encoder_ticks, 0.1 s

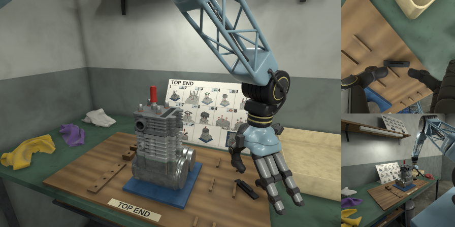R joints 29 46 -2 85 2 49 96, 724 -387 63, 0 0 -100, -62 -79 0, 46, tips 0 -36 158, 30 125 157, 0 33 160, -30 123 159. Torso joints 456. Base. Camera 204 -407 442, 82 45 -35, 48 -88 -1
2377,2575,2026,3011,2070,2604,3146,46,0,-36,158,30,125,157,0,33,160,-30,123,159,456,0,0,2048

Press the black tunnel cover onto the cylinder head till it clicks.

2376,2581,2025,3019,2072,2586,3146,46,0,-36,159,30,125,157,0,33,160,-30,125,156,456,0,0,2048
